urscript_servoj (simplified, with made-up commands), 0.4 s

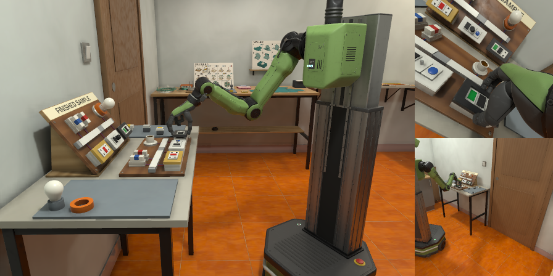R joints 23 19 99 -89 29, 576 -315 858, 1 -1 -100, 86 -52 1, 52, tips 14 12 124, 24 80 126, 6 80 125, -10 43 56. Torso joints 670. Base. Camera 1114 827 1200, -49 -83 -28, -86 51 -1
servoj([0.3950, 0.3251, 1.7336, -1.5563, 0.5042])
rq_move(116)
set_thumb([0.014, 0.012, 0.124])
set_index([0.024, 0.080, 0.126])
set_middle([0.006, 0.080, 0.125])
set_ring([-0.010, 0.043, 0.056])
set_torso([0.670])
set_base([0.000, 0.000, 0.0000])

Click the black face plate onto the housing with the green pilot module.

servoj([0.3994, 0.3258, 1.7223, -1.5547, 0.4923])
rq_move(155)
set_thumb([0.016, 0.036, 0.120])
set_index([0.023, 0.068, 0.124])
set_middle([0.006, 0.067, 0.122])
